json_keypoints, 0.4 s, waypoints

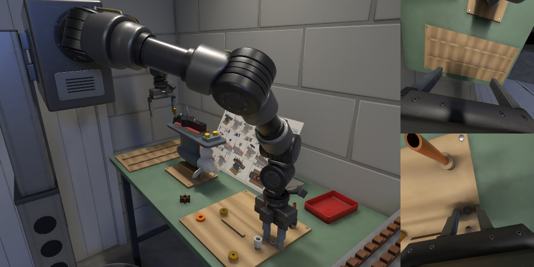R 421 -536 12, 0 0 -100, 3 -100 0, 38. L 469 250 213, 0 0 -100, -100 -4 0, 110. Base. Camera -77 -959 560, 50 80 -34, 84 -54 -3
{"right": {"points": [420.4, -536.1, 132.0, 420.1, -507.3, 12.0, 421.6, -564.9, 12.0]}, "left": {"points": [468.4, 250.2, 332.7, 403.6, 247.4, 212.6, 533.5, 252.0, 212.8]}, "base": [0.0, 0.0, 0.000]}

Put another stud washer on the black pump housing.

{"right": {"points": [419.9, -535.6, 131.8, 419.7, -519.7, 11.8, 420.8, -551.3, 11.8]}, "left": {"points": [468.6, 250.4, 332.6, 403.8, 247.6, 212.6, 533.7, 252.2, 212.7]}}
